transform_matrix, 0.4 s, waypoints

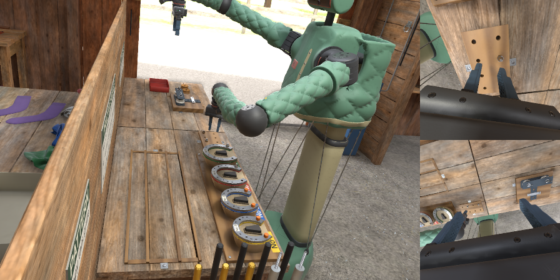R 755 -271 1370, 0 0 -100, 0 -100 0, 110. L 536 -19 937, 0 0 -100, 92 -39 0, 32. Base. Camera 977 1530 1664, -24 -86 -44, -97 19 15
right matrix: 1.000 0.000 -0.002 0.755 0.000 -1.000 -0.001 -0.271 -0.002 0.001 -1.000 1.370; gripper: 0.110
left matrix: 0.386 0.922 0.000 0.536 0.922 -0.386 0.003 -0.019 0.002 -0.001 -1.000 0.937; gripper: 0.032
base: 0.000 0.000 0.000

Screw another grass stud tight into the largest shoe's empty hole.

right matrix: 1.000 0.000 -0.003 0.756 0.000 -1.000 -0.002 -0.272 -0.003 0.002 -1.000 1.369
left matrix: -0.340 0.940 0.001 0.556 0.940 0.340 0.002 -0.105 0.002 0.001 -1.000 0.911
